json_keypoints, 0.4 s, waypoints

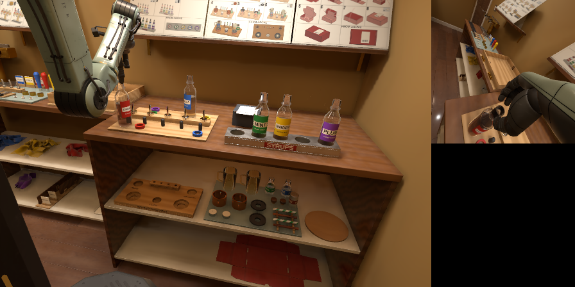R 383 334 221, 1 4 -100, 26 97 4, 39, tips 19 27 148, 31 85 150, 8 85 150, -13 48 80. Base. Camera -76 -617 439, 66 60 -45, 69 -72 4
{"arm": {"points": [382.0, 329.7, 341.2, 375.3, 305.9, 220.2, 390.5, 362.7, 222.5], "thumb": [19.2, 27.2, 148.5], "index": [30.8, 85.0, 150.1], "middle": [8.1, 85.2, 149.5], "ring": [-13.3, 48.4, 79.9]}, "base": [0.0, 0.0, 0.000]}

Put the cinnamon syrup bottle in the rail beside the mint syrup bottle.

{"arm": {"points": [382.5, 329.1, 322.5, 375.9, 305.4, 201.4, 391.3, 362.4, 203.9], "thumb": [19.4, 26.7, 148.5], "middle": [8.1, 84.4, 149.5], "ring": [-13.3, 48.3, 79.3]}, "base": [0.2, 0.0, 0.000]}
